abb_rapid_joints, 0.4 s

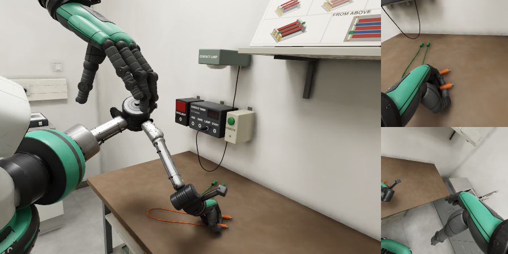R joints 161 11 -81 76 -71 107 -110, 361 50 463, 0 0 -100, 100 0 0, 96, tips 15 -12 123, 21 106 124, 4 106 125, -13 107 122, -28 104 102. L joints -33 123 22 118 54 -75 165, 530 398 -4, 48 1 -88, 2 -100 0, 2, tips 18 -33 106, 19 -57 107, 6 -43 73, -10 -40 64, -22 -39 58. Torso joints 179. Base. Camera 554 -296 531, -19 94 -27, 98 21 5
T_ROB_R: MoveAbsJ [161.4,10.9,-81.4,76.2,-70.8,107.0,-110.0], vmax, fine, tool0;
T_ROB_R: g_MoveTo 96.0;
T_ROB_R: Set_thumb [14.9,-12.0,123.1];
T_ROB_R: Set_index [21.1,105.6,124.2];
T_ROB_R: Set_middle [3.9,106.3,125.3];
T_ROB_R: Set_ring [-12.6,106.7,121.6];
T_ROB_R: Set_little [-28.2,104.3,102.2];
T_ROB_L: MoveAbsJ [-33.1,123.4,22.1,117.6,53.7,-74.7,165.2], vmax, fine, tool0;
T_ROB_L: g_MoveTo 2.0;
T_ROB_L: Set_thumb [17.9,-33.3,105.6];
T_ROB_L: Set_index [18.6,-57.4,107.3];
T_ROB_L: Set_middle [6.3,-43.3,72.5];
T_ROB_L: Set_ring [-10.0,-40.2,64.5];
T_ROB_L: Set_little [-21.5,-39.0,58.4];
Set_torso [179.1];
Set_base [0.0,0.0,0.0];

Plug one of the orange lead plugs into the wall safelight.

T_ROB_L: MoveAbsJ [-30.4,122.6,22.0,118.4,55.0,-75.9,163.2], vmax, fine, tool0;
T_ROB_L: g_MoveTo 0.5;
T_ROB_L: Set_thumb [17.8,-36.0,104.9];
T_ROB_L: Set_index [19.5,-53.2,106.1];
T_ROB_L: Set_middle [6.4,-43.4,67.8];
T_ROB_L: Set_ring [-9.9,-40.2,60.6];
T_ROB_L: Set_little [-20.4,-40.0,54.8];
Set_base [-0.1,0.0,0.0];
